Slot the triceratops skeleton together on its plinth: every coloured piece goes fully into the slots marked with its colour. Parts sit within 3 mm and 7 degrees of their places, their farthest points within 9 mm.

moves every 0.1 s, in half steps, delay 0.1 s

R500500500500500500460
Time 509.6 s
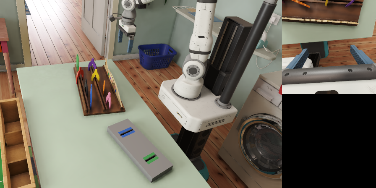C535 R503639544500600500453500588110e581536519

R495502488500498500460
R487506470500494500460
R479510452500486500460
R474512440500474500460
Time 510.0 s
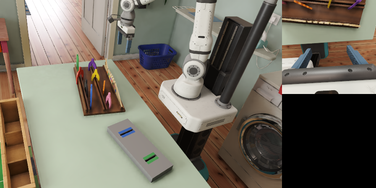C535 R501640540500600500450500587087e580536519

R471514435500466500460
R469514435500464500460
R469514435500464500466
R471512435498464500500
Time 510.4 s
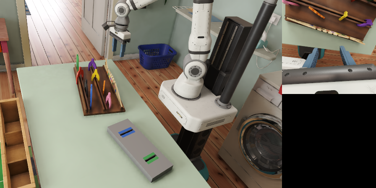C535 R495643527501600501431500573051e575537517

R471512435498462500500
R470514437500462502500
R471514435500462502500
R471512435500464500500
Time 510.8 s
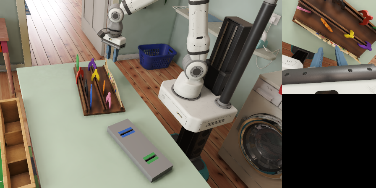C535 R489646514500600501414500551030e569538515

R471514435498464500500
R471514435498464500500
R471514435500462500500
R471512435500462500500
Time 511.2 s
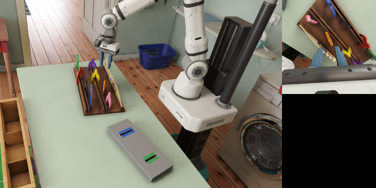C535 R483649500501600500404501527030e562541511

R470512437500464502500
R470514437498464501500
R471518435498464500500
R471520435500466500500
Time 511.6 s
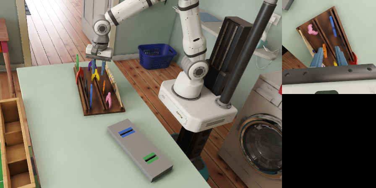C535 R476652487500600500400500500030e554544506

R476524447500474500500
R482526463500484500500
R490522481
hold
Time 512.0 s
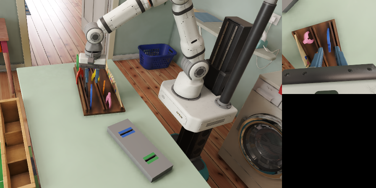C535 R472657477501600501401501483030e547548500

R500500498
hold
R500500500
R501510502
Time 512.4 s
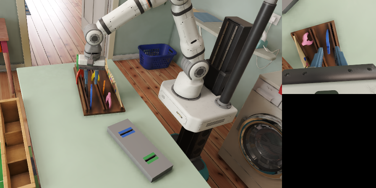C535 R471658476501600501401501483030e546549499

R505522505498498501500
R505538505
R503546503
R500548500
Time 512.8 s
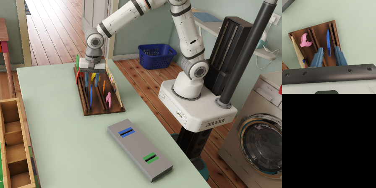C535 R472663477500600500402500483030e545549499

R500540498
R500526500
hold
hold
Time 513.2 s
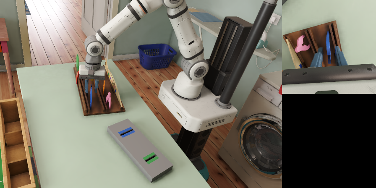C535 R472671477500600500402500483030e541552498

R502498500500500500470
hold
hold
hold
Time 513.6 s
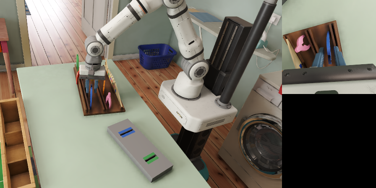C535 R472670477500600500402500483021e541552498

hold
hold
hold
R500482500
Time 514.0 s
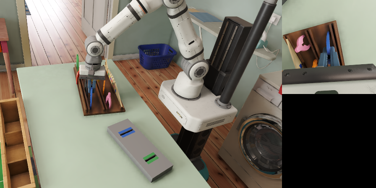C535 R472670477500600500402500483006e541552498

R500456500
R513438489500506500500
R532436473500516500500
R546452458500526500500
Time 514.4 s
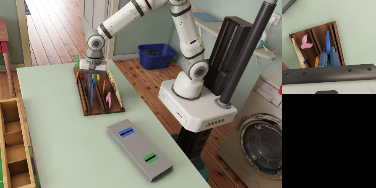C535 R474661475500600500401500486006e545549499

R553474453500532500500
R555490452500536500500
R553494451500538500500
R553496451499538498500
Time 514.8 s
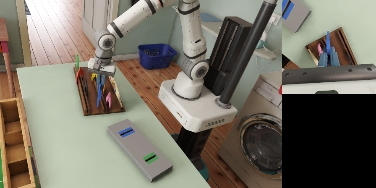C535 R485656465499600500400499509006e554545497

R553498451499538498500
R556498450498538500500
R556498450500538500500
R556498450500538500500
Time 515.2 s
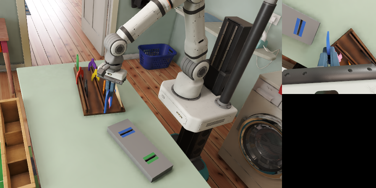C535 R496656455500600500407500536006e560543495

R555500452500538500500
R553502451498538500500
R553504451498538500500
R553510451499536498500
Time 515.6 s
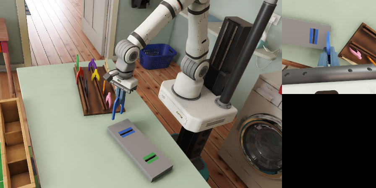C535 R507656445499600500420500560006e566542492

R553516453500534500500
R542524463500528500500
R527530474498516500500
R514524487499508498500
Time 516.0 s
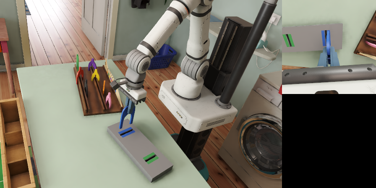C535 R517660436499600500436499577006e568542488

R505512495
R500502500500500500500
hold
R500498500
hold
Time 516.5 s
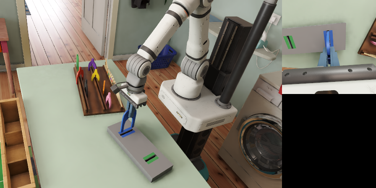C535 R518662435500600500437500578006e567543486

hold
R500498500
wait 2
R500502500
R502512500
R502522500
R500522498
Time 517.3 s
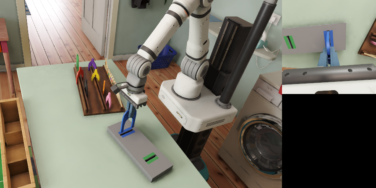C535 R518663435500600500437500578006e567543486

R500518500
R500514500
R500510500
R500510500
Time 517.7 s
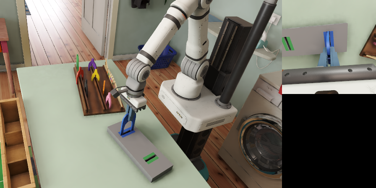C535 R518667435500600500437500578006e565544484

R502516500
R502526500
R500536500
R498532500
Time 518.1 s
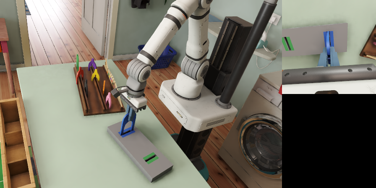C535 R519668435499600499437500578006e565544484

R500520500
R500518500
hold
hold
R500510500
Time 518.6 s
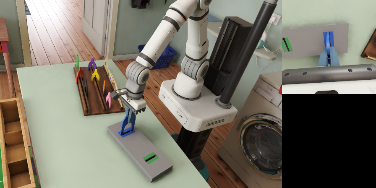C535 R519669435500600500437500578006e564545483

R500502500500500500510
R500500500500500500509
hold
hold
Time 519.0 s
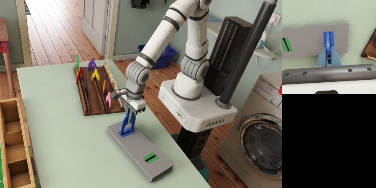C535 R519669435500600500437500578014e564545483

R500492500500500500515
R500460500
R497428505
R482422531500496500500
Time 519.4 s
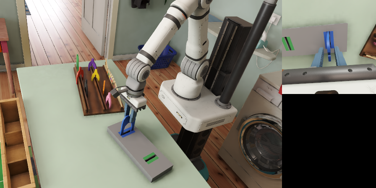C535 R518664434500600500437500577030e565544484

R461440558500490500500
R443466581500480500500
R436486593500472500500
R433498597502468500500
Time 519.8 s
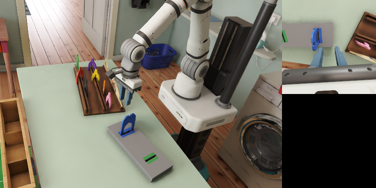C535 R510653447500600499429500571030e569540494

R431502596502468500500
R431504596502466500500
R432504599502466500500
R432502599502466500500
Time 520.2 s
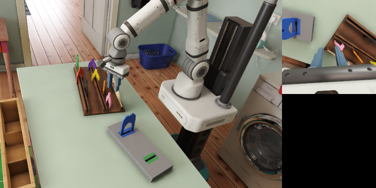C535 R496654468501600500415501552030e565541500

R432502599501466502500
R432502599501466502500
R432502599502466500500
R431502596500466500500
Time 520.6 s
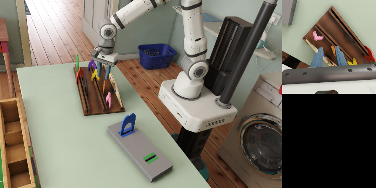C535 R482654488500600500405500530030e558542505

R431504596500468500500
R432504599502468500500
R432502599502466500500
R431500596501466502500
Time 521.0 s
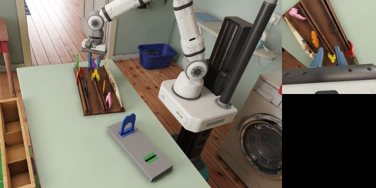C535 R468654508501600499400501506030e548546512

R433502597501466502500
R433502597502466500500
R433502597500468500500
R436504593500472500500
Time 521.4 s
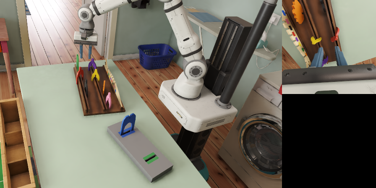C535 R453654529501600500402501481030e537553520

R441510586502478500500
R455518563502486500500
R471522540
R487514517500498502500
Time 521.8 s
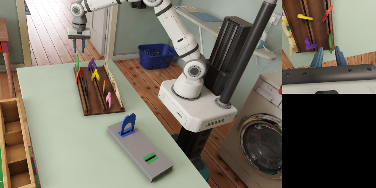C535 R443657545501600500405501468030e527562528

hold
hold
hold
R498514500
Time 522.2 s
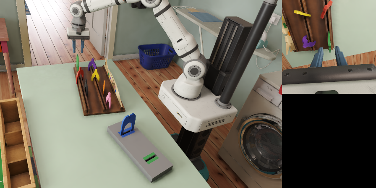C535 R442658546500600499405500468030e526563529

R498528500
R498542500
R498546500
R500542500
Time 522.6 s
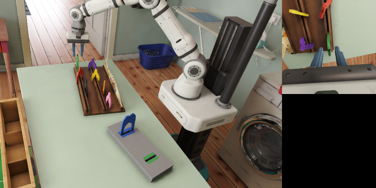C535 R441665546500600499405500468030e524565529

R500534500
R500516500
R500506500
hold
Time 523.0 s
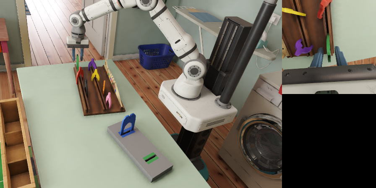C535 R441671546500600499405500468030e522568530

R500500500502500500470
hold
R500498498500500500500
hold
hold
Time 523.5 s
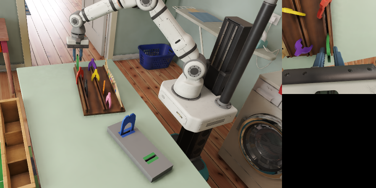C535 R441671546500600500405500468016e522568530

hold
R500500500
hold
R500484500
R500456500
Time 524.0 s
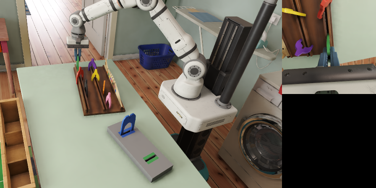C535 R441671546500600500405500468006e522568530

R503424497500502500500
R509402490
R521400474500506500500
R536408453500512500500
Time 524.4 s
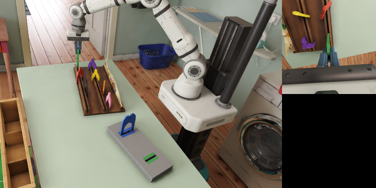C535 R442657545500600500405500468006e526563528

R549426434500516500500
R557444421500518500500
R562462415498520500500
R565474411499522498500
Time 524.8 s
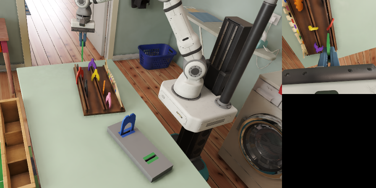C535 R451641532499600500402499479006e539552522

R568484408500522498500
R568490408500522498500
R568494408498522500500
R568496408498522500500
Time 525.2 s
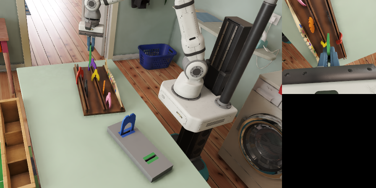C535 R465637513500600501400500494006e552544514

R568498408498522500500
R566496407500522500500
R566496407500520500500
R566496407498520500500
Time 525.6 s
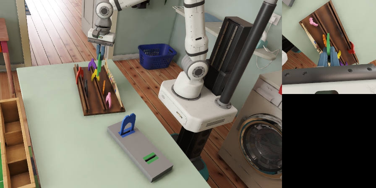C535 R479636494500600501401500511006e563540509

R568496408498522500500
R568496408499522498500
R569498406499522498500
R566498407498522500500
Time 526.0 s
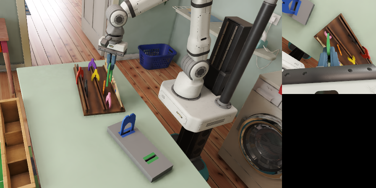C535 R493635474500600501403500526006e572538506

R566496407498522500500
R567494405498520500500
R567496405500520498500
R567498405500522498500
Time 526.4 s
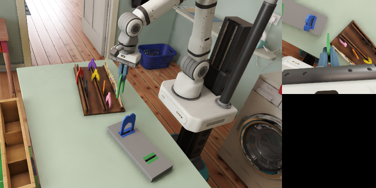C535 R507635455500600500409500541006e577537503

R567498405498522500500
R566496407498522500500
R566496407498522500500
R567500405498522500500
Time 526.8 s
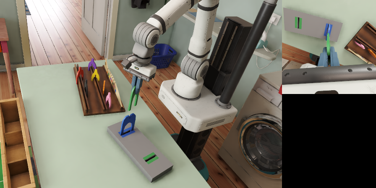C535 R521634435500600501416499555006e579538498

R567512405498520500500
R564526409499520498500
R558546417500522498500
R549568428500520500500
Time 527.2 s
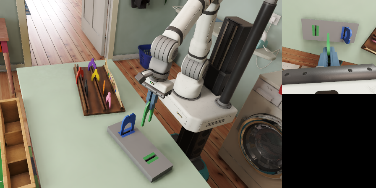C535 R535636416500600501426500567006e579540489

R536586445498518500500
R524598463498514500500
R511590480498508500500
R504568491
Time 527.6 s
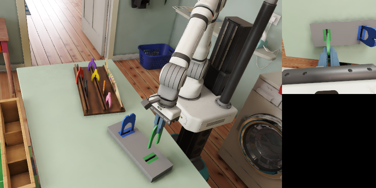C535 R544653405500600501435499576006e576545476

R502540499500502500500
R500516500
R500504500500500500500
hold
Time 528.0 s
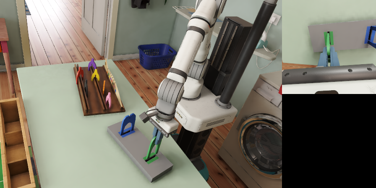C535 R544663403500600501437499577006e574548470

hold
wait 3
R498500500
hold
hold
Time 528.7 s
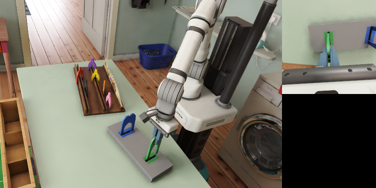C535 R544663403500600501436500577006e574548470

hold
R500508500
R499516498
R499518498
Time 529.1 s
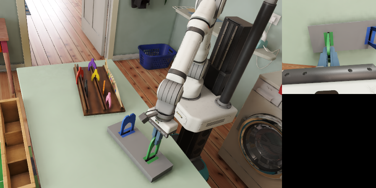C535 R544664403500600501436500577006e574548470

R500514500
R500510500
R498510500
R500512500
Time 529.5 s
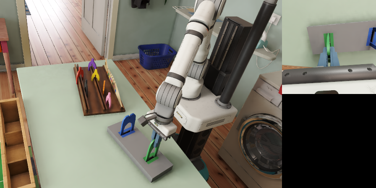C535 R544667403500600501436500577006e573549468

R501516502
R501520502
R500528500500500500500
R500526500
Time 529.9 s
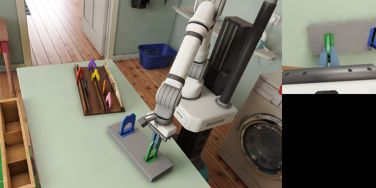C535 R544669403500600500436500577006e573549468

hold
R500518500
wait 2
R500510500
R500502500500500500510
R500500500500500500509
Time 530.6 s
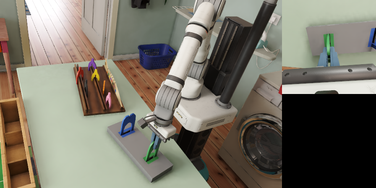C535 R544669403500600500436500577006e573550467

hold
hold
R500492500500500500515
R500462500
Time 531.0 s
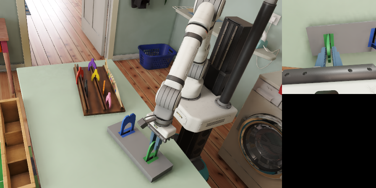C535 R544669403500600500436500577015e573550467

R499430506
R488420532500496500500
R474434562500490500500
R464462588500480500500
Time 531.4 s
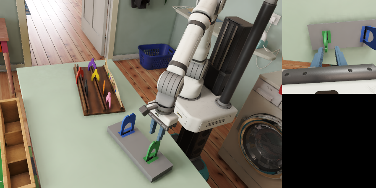C535 R542656407500600500435500576030e575545474

R458488601500472500500
R455504606502468500500
R453512608502468500500
R455516608502466500500
